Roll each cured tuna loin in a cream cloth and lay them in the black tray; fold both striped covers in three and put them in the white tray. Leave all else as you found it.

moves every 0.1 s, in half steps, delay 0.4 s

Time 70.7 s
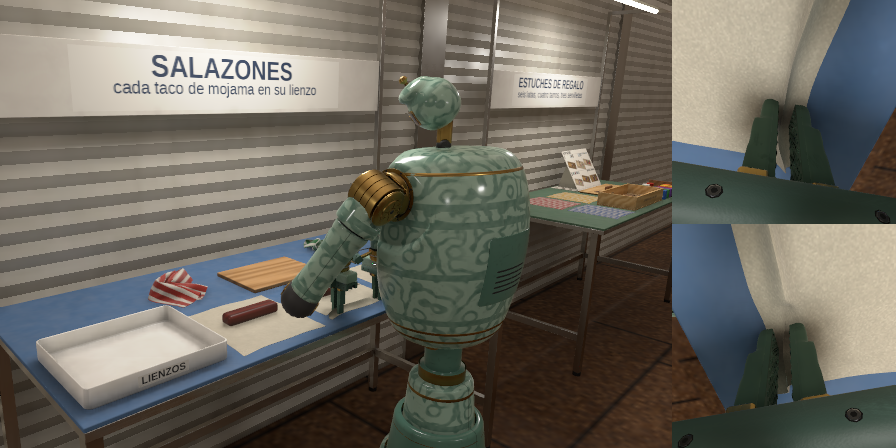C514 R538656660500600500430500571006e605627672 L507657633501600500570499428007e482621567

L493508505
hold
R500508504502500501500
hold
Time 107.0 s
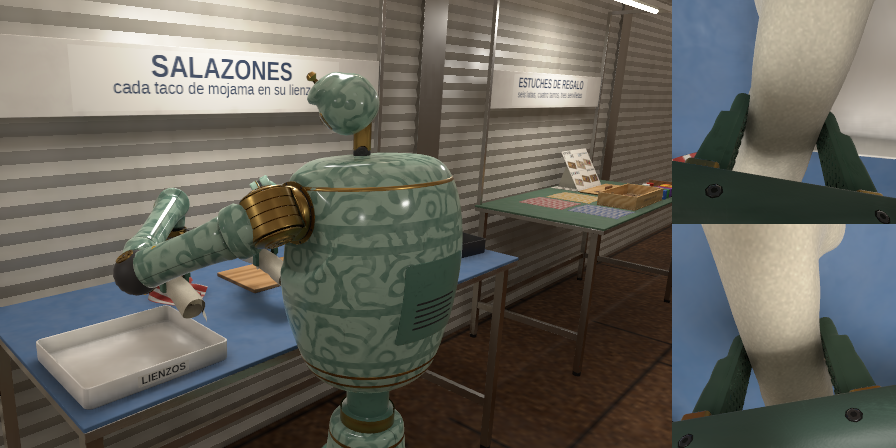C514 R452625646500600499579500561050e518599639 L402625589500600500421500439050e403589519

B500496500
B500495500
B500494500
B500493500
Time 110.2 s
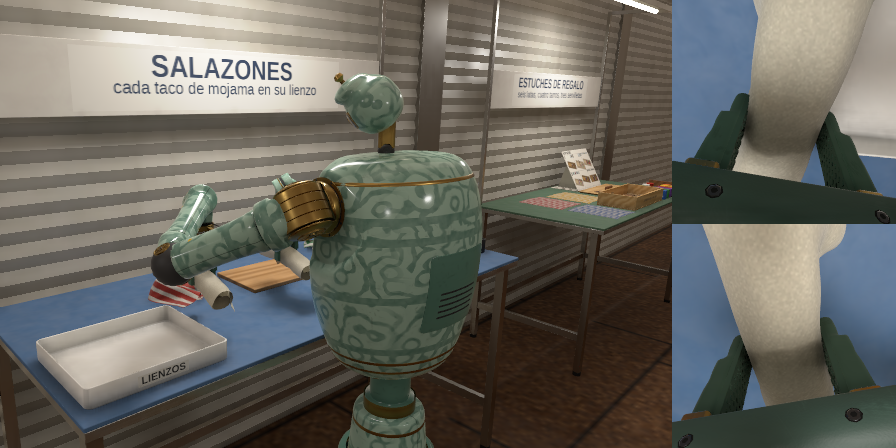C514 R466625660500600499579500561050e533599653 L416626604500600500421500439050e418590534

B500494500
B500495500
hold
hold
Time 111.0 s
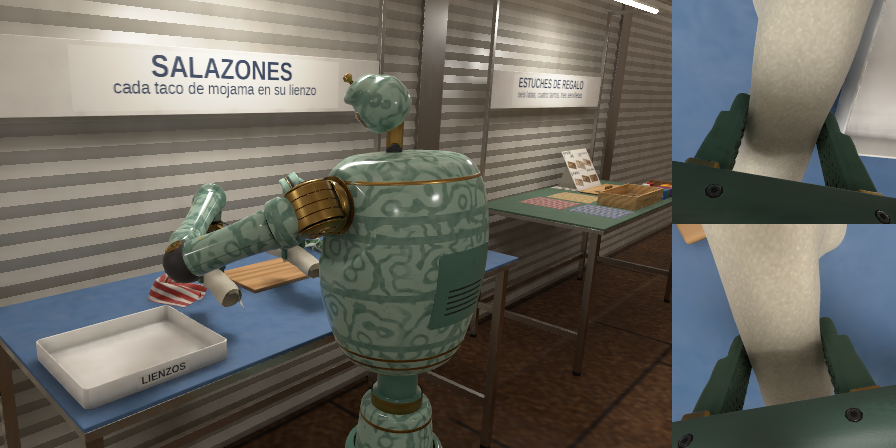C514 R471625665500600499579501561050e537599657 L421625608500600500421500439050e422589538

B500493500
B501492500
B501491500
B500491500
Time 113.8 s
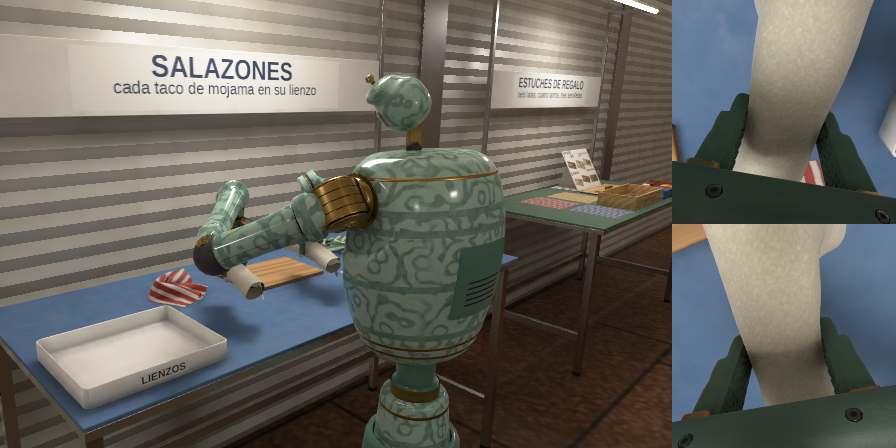C514 R484625678500600499579500561050e551599670 L434625622500600500421500439050e435589552

B500492500
B500493500
B501494500
B501495500
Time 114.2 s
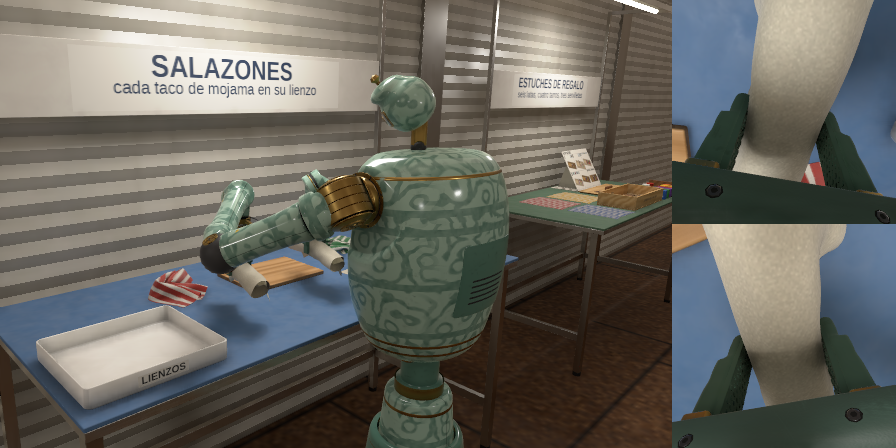C514 R488625681500600499579500561050e554599673 L437625625500600500421500439050e438590555

hold
hold
B500499500
B500498500
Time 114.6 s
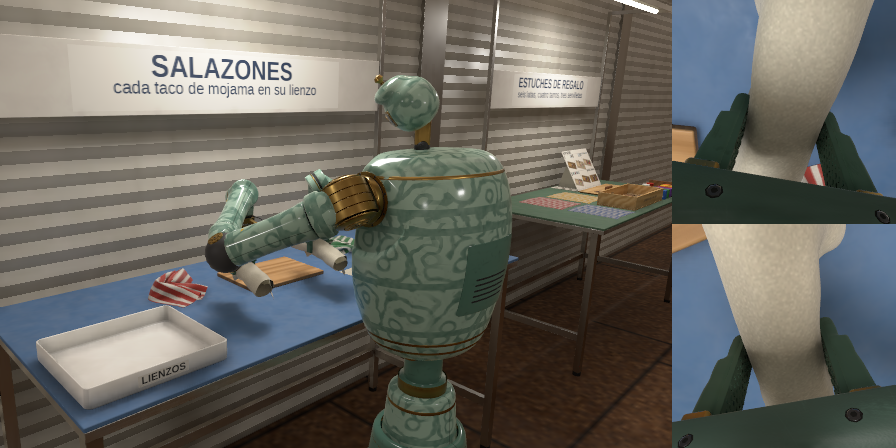C514 R490625683500600499579500561050e556599676 L440625627500600500421500439050e441590557

B500496500
B500494499
B500493500
B500492500
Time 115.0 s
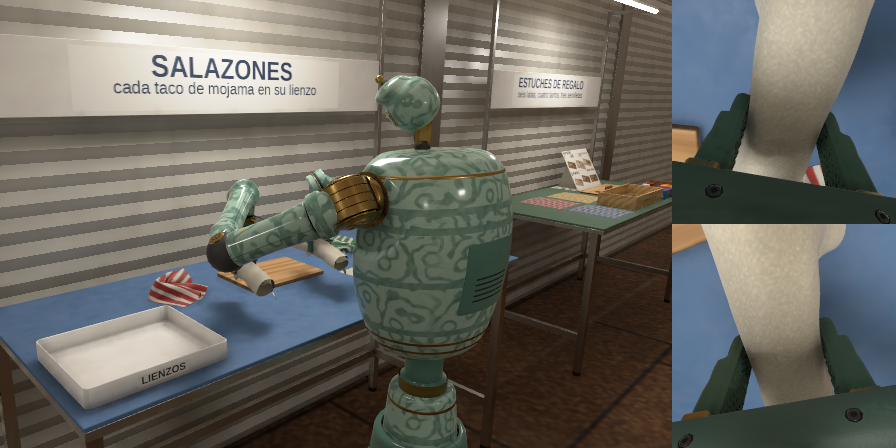C514 R490625684500600499579500561050e557599676 L440625628500600500421500439050e441589558

B500491500
B500490500
B500490500
B500490500
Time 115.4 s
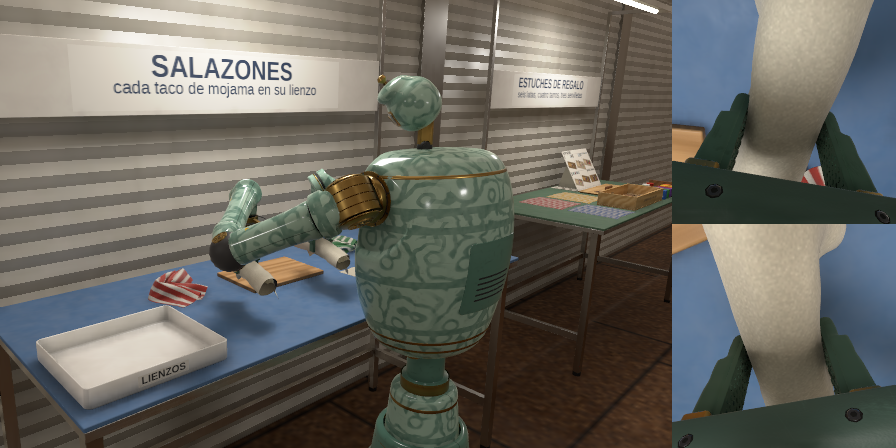C514 R492625685500600499579500561050e558599678 L442625629500600500421500439050e443590559

B500490500
B500490500
B500491500
B500492500
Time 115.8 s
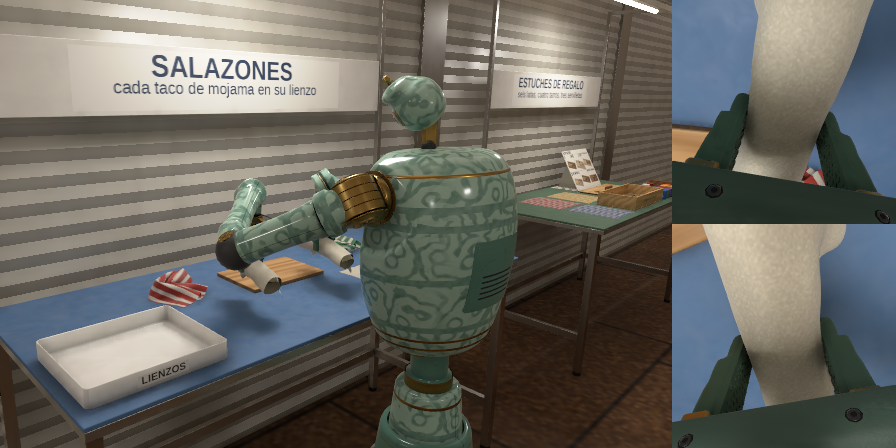C514 R495625688500600499579500561050e561599681 L445625632500600500421500439050e446590562

B500493500
B500494500
B500496500
B501498500
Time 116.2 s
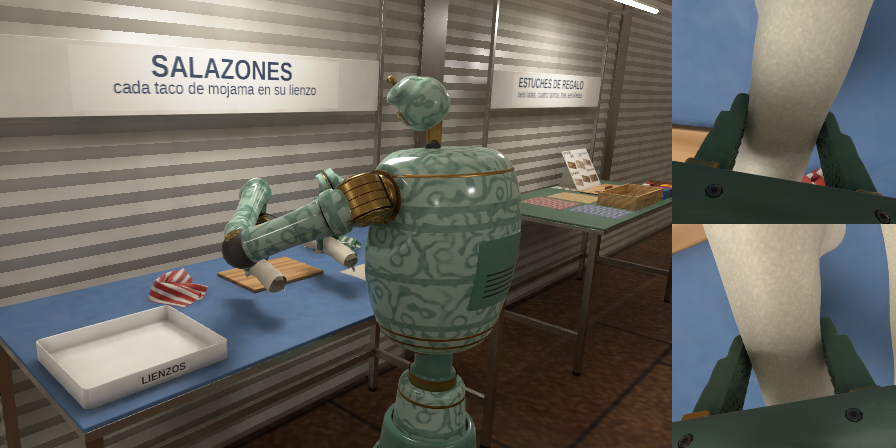C514 R498625691500600499579500561050e564599684 L448625635500600500421500439050e449590565

hold
B500499500
B500497500
B500495500
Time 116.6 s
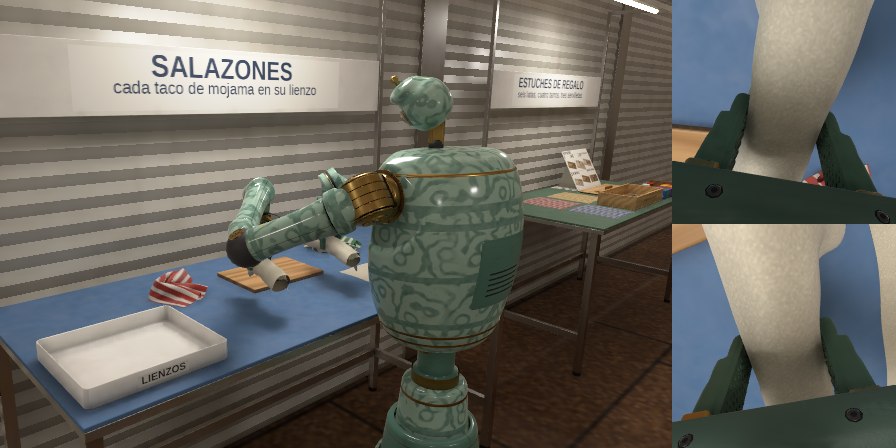C514 R500625693500600499579501561050e566599685 L450625637500600500421500439050e451589567

B500494499
B500493499
B500492500
B500491501
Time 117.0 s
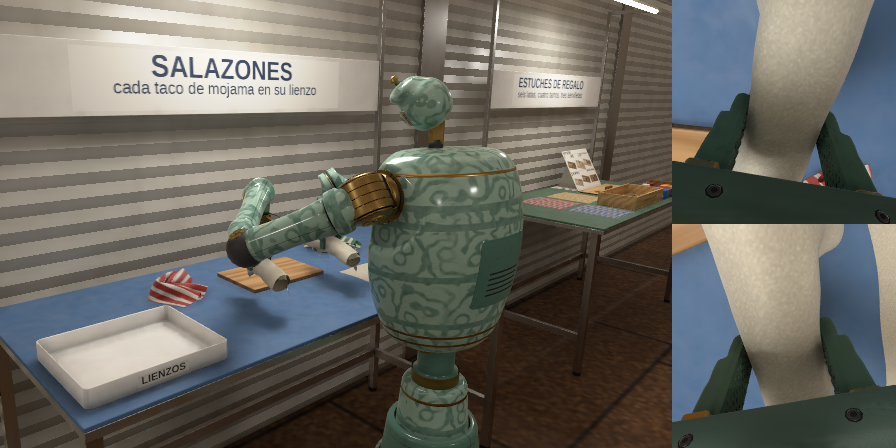C514 R500625693500600500579500561050e567599686 L450625637500600500421500439050e451590567

B500491500
B500490500
B500490500
B500490500
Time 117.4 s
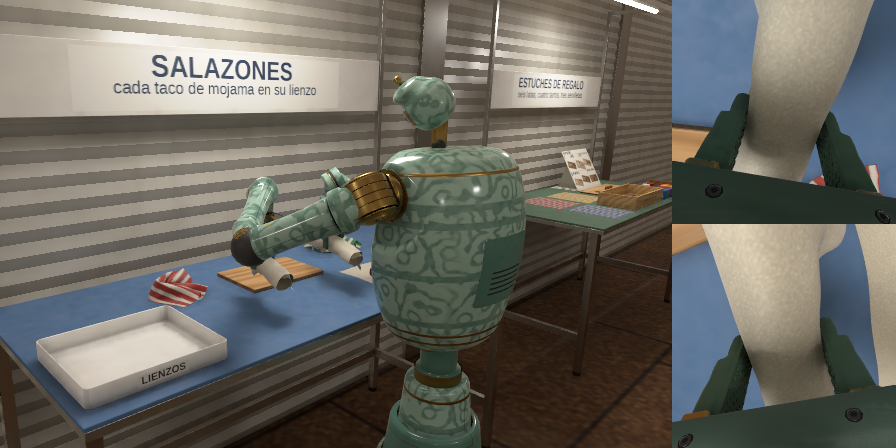C514 R502625696500600499579500561050e569599688 L452625640500600500421500439050e453590569

B500490500
B500491500
B501492500
B501493500
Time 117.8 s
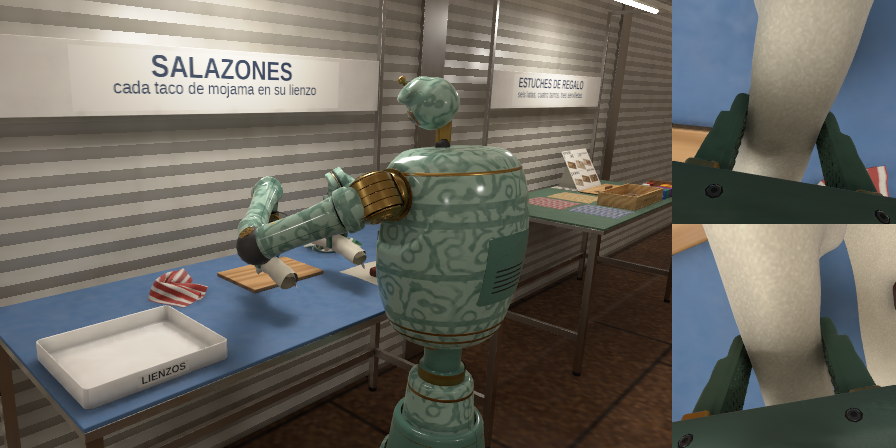C514 R505625698500600499579500561050e572599691 L455625642500600500421500439050e456590572

B500494500
B500496500
hold
B500499500
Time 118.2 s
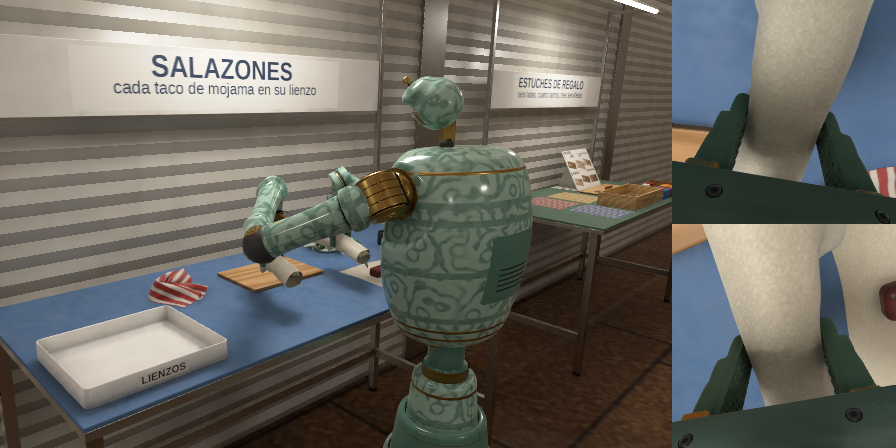C514 R508625701500600499579500561050e575599694 L458625645500600500421500439050e459590575

B500498500
B500497500
B500496500
B500494499
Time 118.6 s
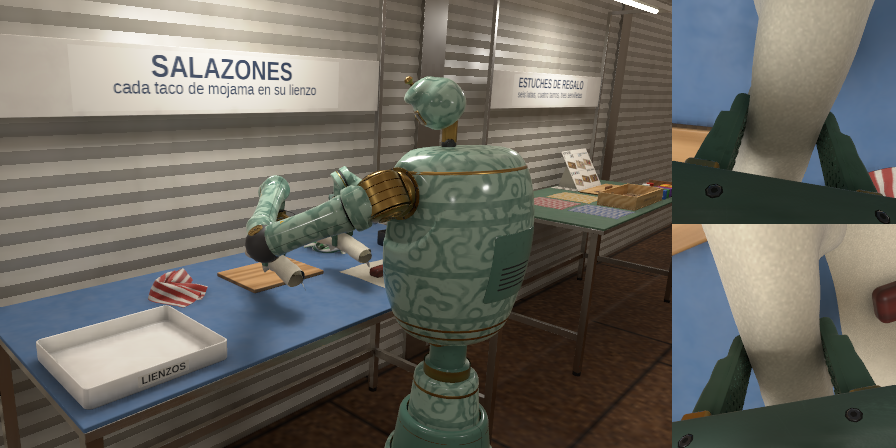C514 R510625703500600499579501561050e576599695 L460625647500600500421500439050e460589576

B500493500
B500492500
B500491500
B500490500
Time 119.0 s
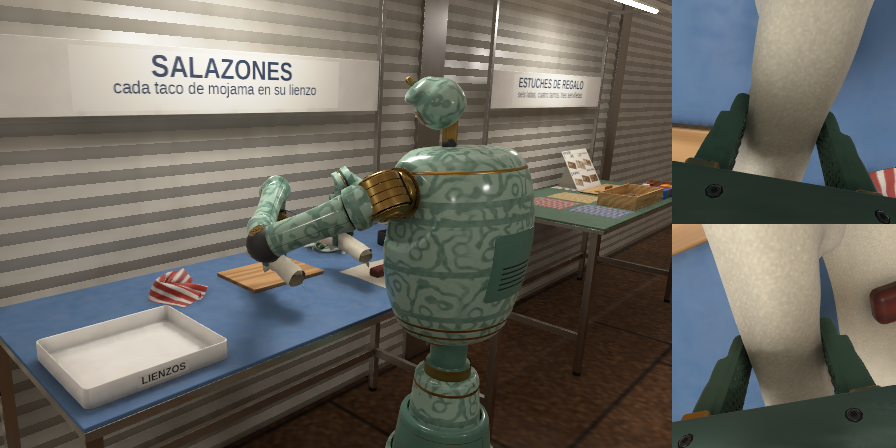C514 R510625703500600499579500561050e577599696 L460625647500600500421500439050e461590577

B500490500
B500490500
B500490500
B500490500
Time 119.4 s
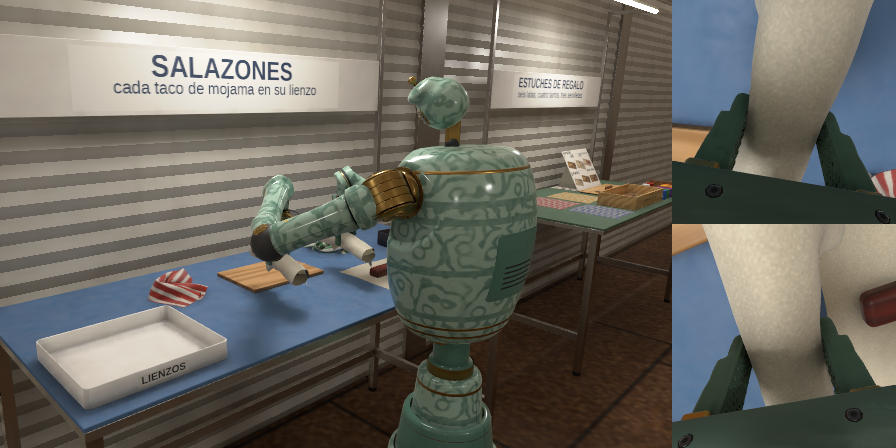C514 R513625706500600499579500561050e579599698 L463625650500600500421500439050e464590580

B500491500
B501492500
B501493500
B500495500
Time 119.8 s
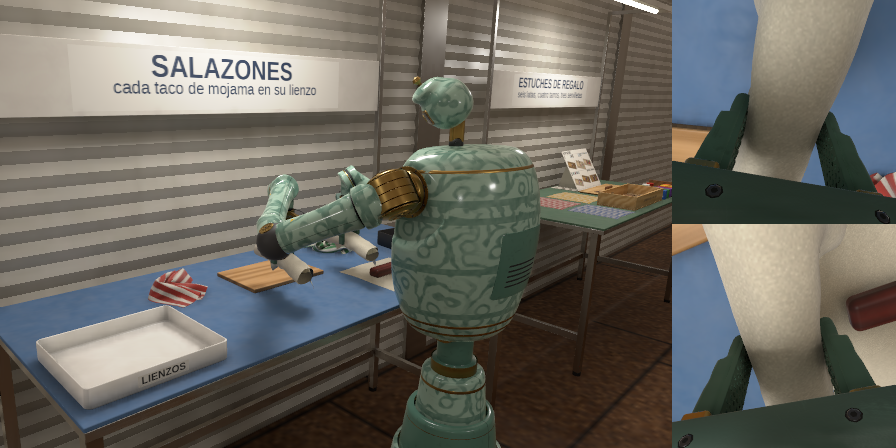C514 R516625709500600499579500561050e583599701 L466625653500600500421500439050e467590583

B500496500
hold
hold
B500499500
